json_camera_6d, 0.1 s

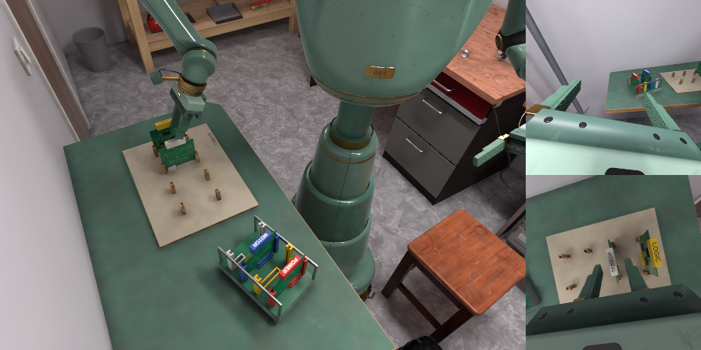R -230 -123 967, -39 74 55, -46 -67 58, 40. L 447 -7 650, -85 49 -22, -43 -39 81, 110. Base. Camera 810, 0 -65 -76
{"right": {"position": [-0.230, -0.123, 0.967], "rotation": [-0.794, 0.028, -0.607, -0.465, -0.672, 0.577], "gripper": 0.040}, "left": {"position": [0.447, -0.007, 0.650], "rotation": [-0.310, -0.783, -0.539, -0.433, -0.389, 0.814], "gripper": 0.110}, "base": [0.000, 0.000, 0.000]}

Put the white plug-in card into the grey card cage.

{"right": {"position": [-0.234, -0.116, 0.971], "rotation": [-0.794, 0.028, -0.607, -0.464, -0.672, 0.577], "gripper": 0.040}, "left": {"position": [0.447, -0.007, 0.650], "rotation": [-0.309, -0.783, -0.539, -0.433, -0.389, 0.813], "gripper": 0.110}, "base": [0.000, 0.000, 0.000]}
